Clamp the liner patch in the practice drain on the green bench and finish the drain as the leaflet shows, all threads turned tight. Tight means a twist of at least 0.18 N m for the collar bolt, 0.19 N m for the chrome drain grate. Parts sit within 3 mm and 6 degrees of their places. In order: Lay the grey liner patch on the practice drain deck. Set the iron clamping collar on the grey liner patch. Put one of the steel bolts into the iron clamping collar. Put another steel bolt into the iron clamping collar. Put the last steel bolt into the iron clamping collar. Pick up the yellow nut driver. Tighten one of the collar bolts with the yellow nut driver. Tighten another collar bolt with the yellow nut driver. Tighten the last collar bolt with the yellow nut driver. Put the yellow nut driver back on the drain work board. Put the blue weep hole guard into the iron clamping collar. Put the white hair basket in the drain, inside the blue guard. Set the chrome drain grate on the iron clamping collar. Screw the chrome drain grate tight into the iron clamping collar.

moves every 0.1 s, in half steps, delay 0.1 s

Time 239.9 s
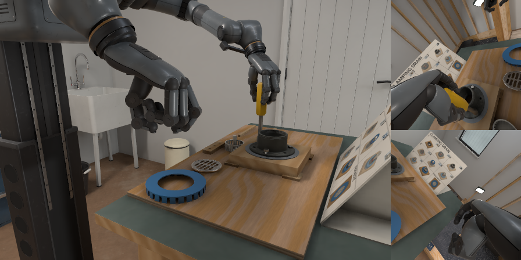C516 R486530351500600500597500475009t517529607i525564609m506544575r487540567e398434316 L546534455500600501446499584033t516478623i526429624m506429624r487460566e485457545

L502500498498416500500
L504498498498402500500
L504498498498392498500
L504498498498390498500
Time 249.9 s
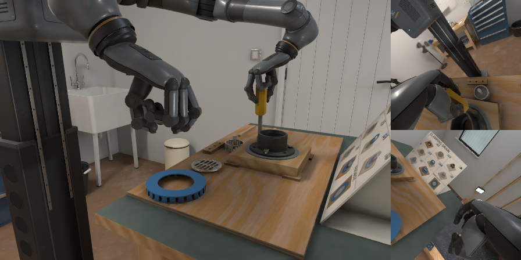C516 R486530351500600500597500475009t517529607i525564609m506544575r487540567e399433316 L546534457500600500599500517019t517471623i525437624m506433624r486457556e509460510

L500500500500498500500t501484495i500507498m500509497
L498500498500496500500t500495499i500502499m500503499
L498500500500492500500t500501500i500499500m500499500
L498500502500486500500t500501500i500499500m500499500
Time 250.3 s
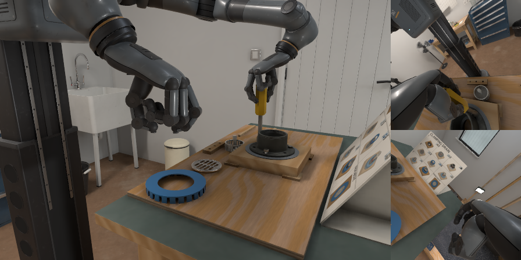C516 R486530351500600500597500475009t517529607i525564609m506544575r487540567e399433316 L546534456500600500598500519021t517472623i525436624m506433625r486457556e508460511

L498500502500472500500t500502500i500498500m500498500
L498500500500456500500t500502500i500497500m500498500
L496500498500426500500t500505500i500495500m500496500r500501502
L494500495500398500500i500495500r500502506e465476577
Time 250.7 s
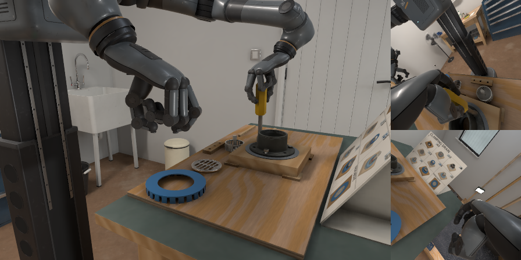C516 R486530351500600500597500475009t517529607i525564609m506544575r487540567e399433316 L546535456500600500590500544026t517475623i525433624m506430625r486457556e505459519

L494500495498384500500t500503500r500502507
L496498496498384500500m500501500r500502506
L498498496498396500500r500501505e454456566
L498500496498410500500e466452541
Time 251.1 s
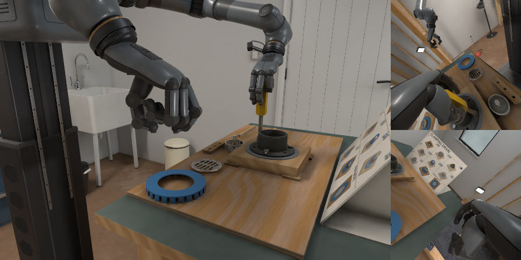C516 R486530351500600500597500475009t517529607i525564609m506544575r487540567e399434316 L546534456500600501528499596033t517478623i526429624m506428625r487460564e496451534

L500502496498418498500
L502500496498430498500
L500500496498438498500r500500501
L500498498498442498500
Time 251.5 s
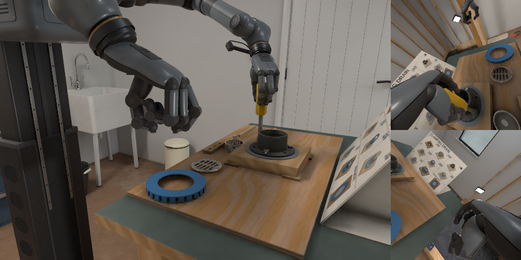C516 R486530351500600500597500475009t517529607i525564609m506544575r487540567e399434316 L546535455500600501472499596033t517478623i526429624m506429625r487460566e491445540

L500498498498444500500e480526520
Re500502500 L500500496498436500500e476554522
L500500496498426498500e472576522
L504498498498420498500e479584508
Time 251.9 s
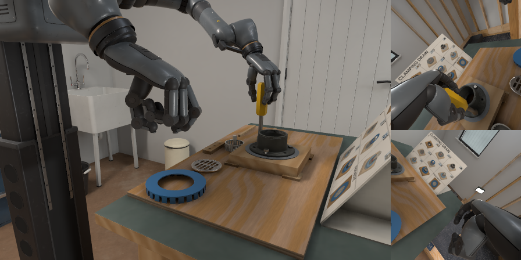C516 R486530351500600500597500475009t517529607i525564609m506544575r487540567e398434316 L545534454499600501433499575033t517478623i526429624m506429625r487460567e486454544

L506498501498406498500
L506498499498390498500
L504498496498380500500
L504498498500386500500
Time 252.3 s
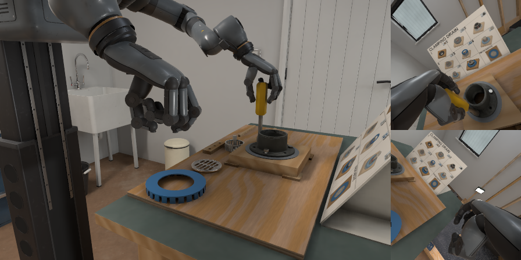C516 R486530351500600500597500475009t517529607i525564609m506544575r487540567e399434316 L546534454500600499401500512033t517478623i526429624m506429625r487460567e487474538

L502498498502426500500
L498500498502472500500
hold
hold
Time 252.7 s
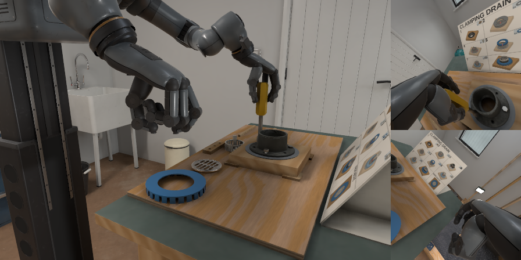C516 R486530350500600500597500475009t517529607i525564609m506544575r487540567e398434316 L547534454500600500405500468033t517478623i526429624m506429625r487460567e489481531

hold
hold
L502502496
hold
